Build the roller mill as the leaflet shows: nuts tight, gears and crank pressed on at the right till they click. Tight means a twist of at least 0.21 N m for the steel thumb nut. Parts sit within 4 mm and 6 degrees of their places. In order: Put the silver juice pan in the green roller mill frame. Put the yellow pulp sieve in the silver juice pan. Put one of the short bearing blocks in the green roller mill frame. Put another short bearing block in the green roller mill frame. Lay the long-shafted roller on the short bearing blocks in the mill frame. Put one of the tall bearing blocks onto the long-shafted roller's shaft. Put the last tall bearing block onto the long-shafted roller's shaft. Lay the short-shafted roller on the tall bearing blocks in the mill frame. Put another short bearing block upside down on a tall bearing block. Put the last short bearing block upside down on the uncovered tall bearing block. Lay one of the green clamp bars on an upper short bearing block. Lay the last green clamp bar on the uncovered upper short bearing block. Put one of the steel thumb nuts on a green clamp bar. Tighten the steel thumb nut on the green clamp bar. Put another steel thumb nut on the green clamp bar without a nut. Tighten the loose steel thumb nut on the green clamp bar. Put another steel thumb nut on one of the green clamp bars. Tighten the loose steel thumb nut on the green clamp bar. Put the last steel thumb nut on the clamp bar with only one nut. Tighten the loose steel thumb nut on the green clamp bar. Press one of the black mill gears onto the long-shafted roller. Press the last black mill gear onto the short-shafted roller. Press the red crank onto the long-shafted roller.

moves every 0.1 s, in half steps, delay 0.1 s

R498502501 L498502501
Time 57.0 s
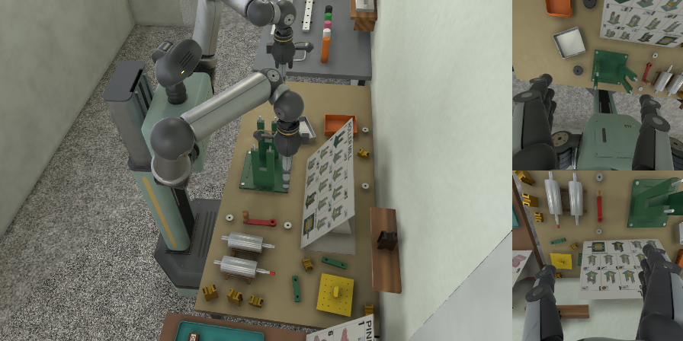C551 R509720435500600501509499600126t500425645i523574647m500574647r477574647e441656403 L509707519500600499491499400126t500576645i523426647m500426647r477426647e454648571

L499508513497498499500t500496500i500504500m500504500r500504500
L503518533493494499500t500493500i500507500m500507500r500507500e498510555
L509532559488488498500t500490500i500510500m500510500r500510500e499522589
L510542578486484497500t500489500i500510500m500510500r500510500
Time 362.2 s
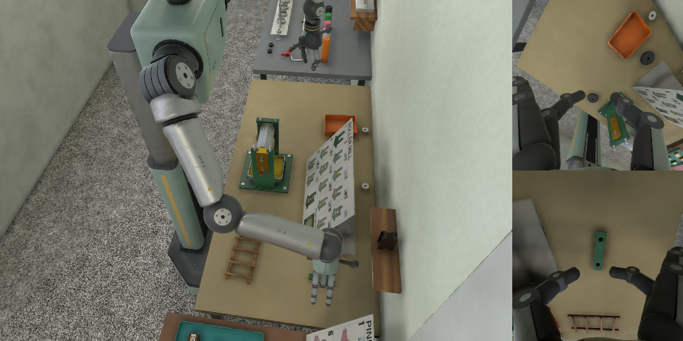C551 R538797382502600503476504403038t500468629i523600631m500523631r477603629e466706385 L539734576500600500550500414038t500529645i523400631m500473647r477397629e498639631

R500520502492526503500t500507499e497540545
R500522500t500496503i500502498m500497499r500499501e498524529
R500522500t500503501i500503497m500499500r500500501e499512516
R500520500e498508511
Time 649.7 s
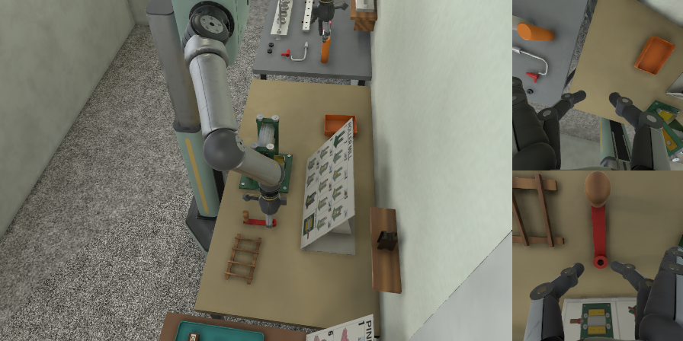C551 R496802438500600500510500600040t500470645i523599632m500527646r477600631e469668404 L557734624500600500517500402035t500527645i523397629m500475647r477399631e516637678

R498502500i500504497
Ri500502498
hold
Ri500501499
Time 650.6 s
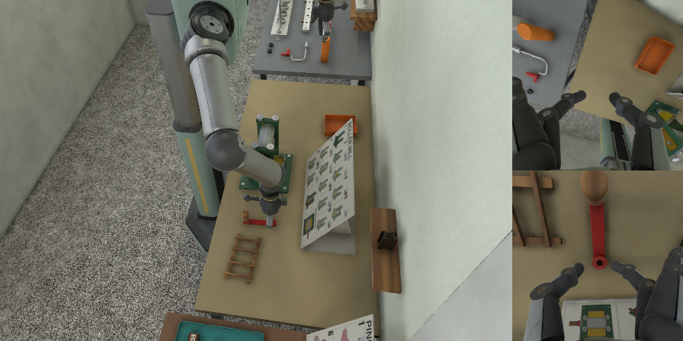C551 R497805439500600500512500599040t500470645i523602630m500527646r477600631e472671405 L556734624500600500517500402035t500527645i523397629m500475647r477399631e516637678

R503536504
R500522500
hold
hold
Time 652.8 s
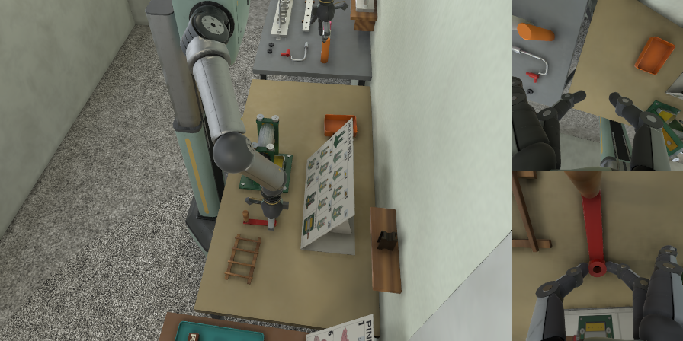C551 R498810439500600500513500599022t500479644i523592638m500518646r477594637e474674407 L557734624500600500517500402035t500527645i523397629m500475647r477399631e516637678

Ri500498501r500497502
R497494505501492492500t500512496i500497502m500482494r500499500
R496480513501478478500t500508498m500489497e449484484
R488470516501466467500t500509497m500487495
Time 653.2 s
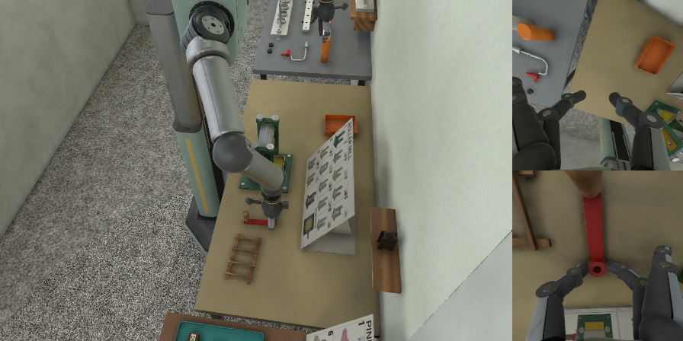C551 R498809440504600501508499600022t500479644i523586642m500519646r477585642e469672405 L557734624500600500517500402035t500527645i523397629m500475647r477399631e516637678

R486468514502464463500m500486495r500504497
R486470512504464463500t500511496i500502498m500483493e427476487
R485472510506462463500t500513496m500480492
R483472511509460464500t500515495i500503498m500478491
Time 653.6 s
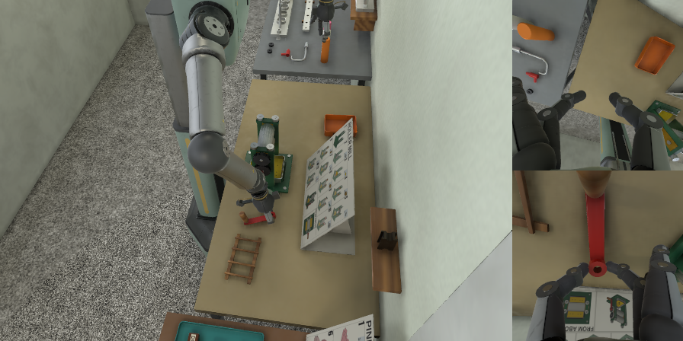C551 R496802443529595507481499598022t500479644i523585642m500519646r477583644e455668402 L556734624500600500517500402035t500527645i523397629m500475647r477399631e516637678

R485474508511458468500t500516494m500475489
R485480506513458470500t500518493m500472487
R483484505514458472500
R483484505516456475500m500473487
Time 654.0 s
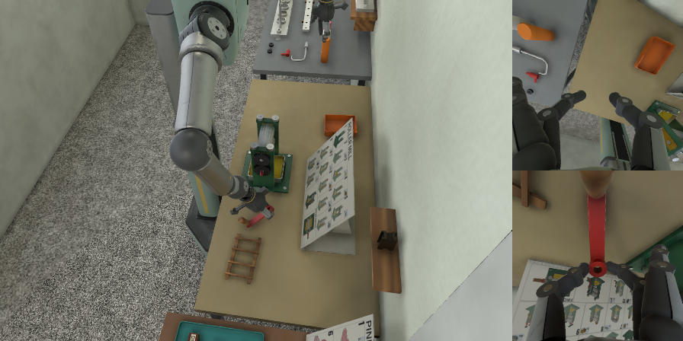C551 R494796445545585526451499587021t500479644i523586642m500518646r477583644e449664402 L556734624500600500517500402035t500527645i523397629m500475647r477399631e516637678

R482484503519456477500t500516494m500475489
R484486501519456479500t500517493m500473487
R486488498521456480500t500512496m500480492
R487490496524456482500t500514495m500478491
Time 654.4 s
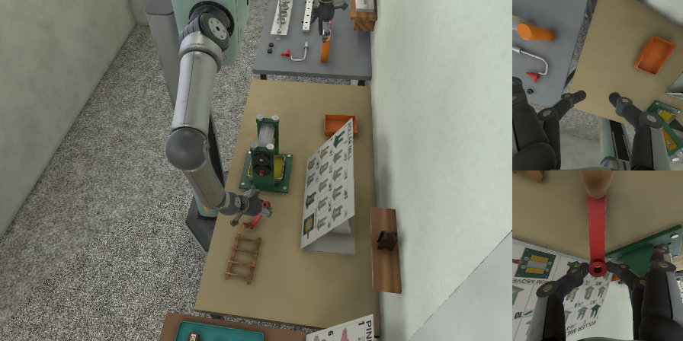C551 R490792446546572552425500566022t500479644i523586642m500518646r477583644e449665402 L556734624500600500517500402035t500527645i523397629m500475647r477399631e516637678

R487492494526456484500t500508497i500502499m500486495r500505497e515524506
R489492494526458486500t500510497m500483494e517532507
R489492492526456488500t500507498m500488496
R493490491529458489500t500509497m500486495
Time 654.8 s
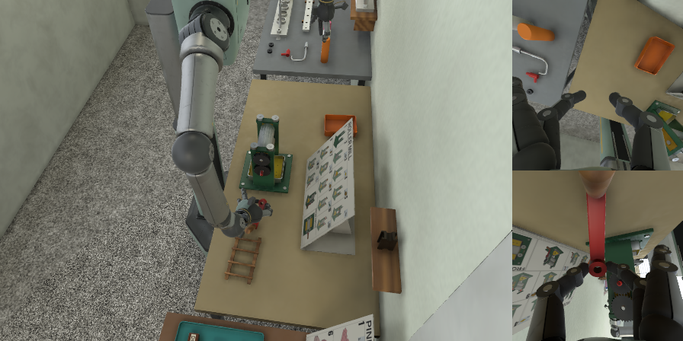C551 R487789445532555577408500539022t500479645i523587641m500519646r477585642e453671403 L556734624500600500517500402035t500527645i523397629m500475647r477399631e516637678

R494488491533466491500t500511496i500501499m500483493r500503498
R497482496537476492500t500513495m500480492
R498474502541488491500t500515495m500478491
R496470503543498493500t500516494i500498501m500475489
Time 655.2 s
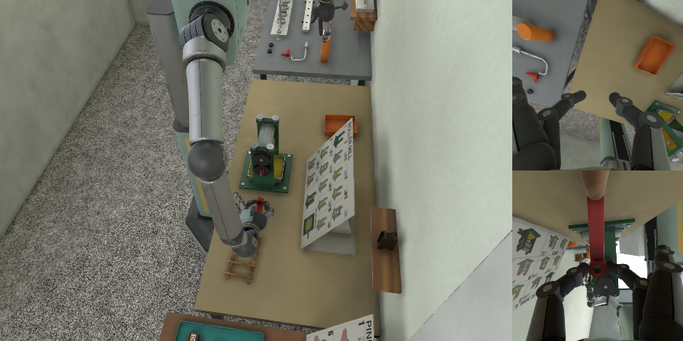C551 R487785444516531594401500517022t500479644i523588640m500518646r477586642e457684408 L557734624500600500517500402035t500527645i523397629m500475647r477399631e516637678

R494466501543500493500t500518493i500496502m500473487
R496468501541500493500
R498480500526502496500i500496502
Ri500496502
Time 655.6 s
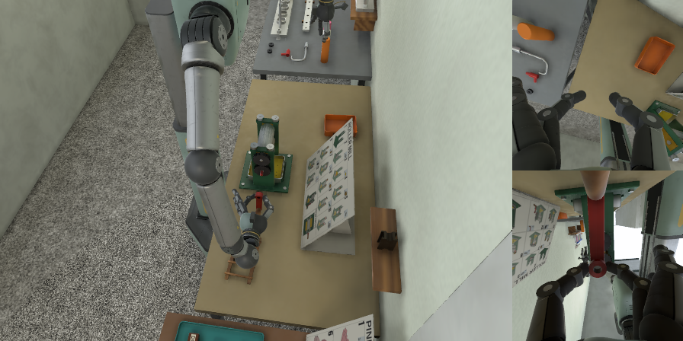C551 R486777444516502599401499516021t500479644i523584642m500518646r477586642e452696415 L556734624500600500517500402035t500527645i523397629m500475647r477399631e516637678

R500500502502500498500
Ri500497502
hold
R497506505
